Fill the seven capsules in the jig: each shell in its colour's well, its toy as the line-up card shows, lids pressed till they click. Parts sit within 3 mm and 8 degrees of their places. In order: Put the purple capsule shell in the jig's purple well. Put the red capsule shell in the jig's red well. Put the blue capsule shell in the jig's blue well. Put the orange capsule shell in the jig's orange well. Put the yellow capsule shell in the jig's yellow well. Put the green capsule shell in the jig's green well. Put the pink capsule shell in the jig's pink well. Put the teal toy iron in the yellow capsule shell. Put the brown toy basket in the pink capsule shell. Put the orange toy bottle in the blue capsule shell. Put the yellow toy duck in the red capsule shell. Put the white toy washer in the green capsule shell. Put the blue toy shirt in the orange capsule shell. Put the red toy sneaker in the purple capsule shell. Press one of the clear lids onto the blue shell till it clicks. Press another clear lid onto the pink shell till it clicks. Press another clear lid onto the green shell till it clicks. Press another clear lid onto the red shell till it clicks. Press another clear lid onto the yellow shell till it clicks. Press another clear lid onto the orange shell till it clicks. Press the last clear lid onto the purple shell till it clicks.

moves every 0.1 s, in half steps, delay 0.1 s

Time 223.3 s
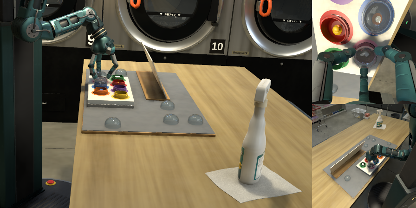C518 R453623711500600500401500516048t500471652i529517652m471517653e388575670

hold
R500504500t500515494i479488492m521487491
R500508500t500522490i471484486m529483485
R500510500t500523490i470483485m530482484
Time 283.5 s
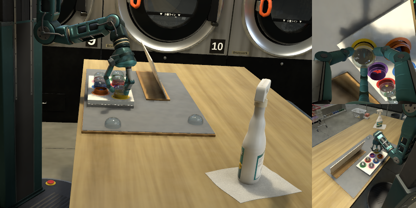C518 R477623664500600500440500580047t500468652i527516652m472516652e403579689

R500500500
R500502500
R501506498
R499510497
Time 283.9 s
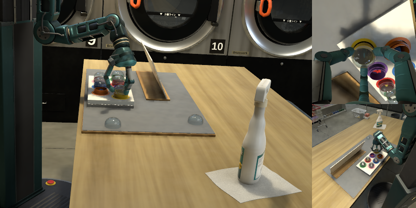C518 R477623664500600500440500580047t500467652i527516652m472516652e403579689

hold
hold
hold
hold
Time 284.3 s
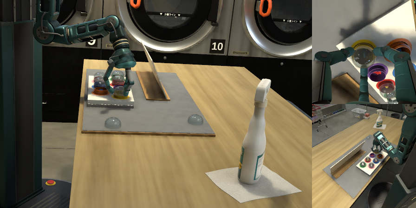C518 R477624664500600500440500580047t500468652i527516652m472516652e403579689

R500502500t500518494i477487490m522487490
Rt500506499i492495498m508495498
Rt500499500i501500500m499500500
Rt500499500
Rt500499500i501501500m499501500
Rt500498500i501501500m499501500
Rt500494500i506503500m495503500
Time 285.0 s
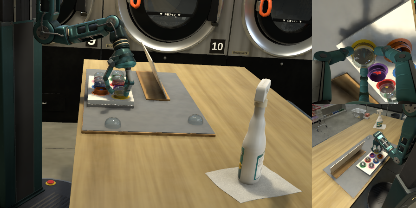C518 R477624664500600500440500580052t500465652i529517652m470517652e403579689

Rt500493500i507504500m494504500
Rt500496500m495503500
Ri502501500m498501500
R500494500
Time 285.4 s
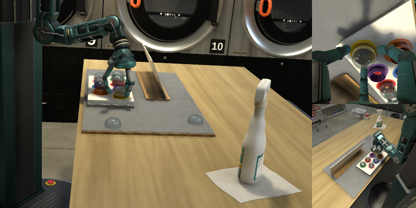C518 R477625664500600500440500580065t500459652i535520652m465520652e402579689

R501474498
R502454492500504500500
R506454462500516500500
R511468427500528500500
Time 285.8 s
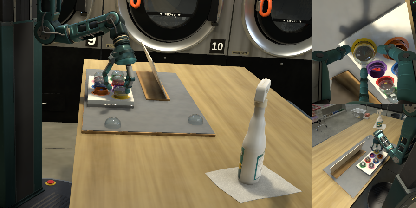C518 R477619663500600500441500581066t500459652i536521652m464521652e404579688

R509490406500534500500
R506506396499534502500
R499516395499532502500
R494522396498530499500
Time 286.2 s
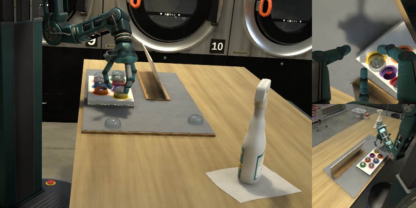C518 R479616645500600501461499592066t500459652i535520652m464521652e414579685

R490526399498526499500
R490526399497524501500
R493524398497522501500
R493520403498518499500
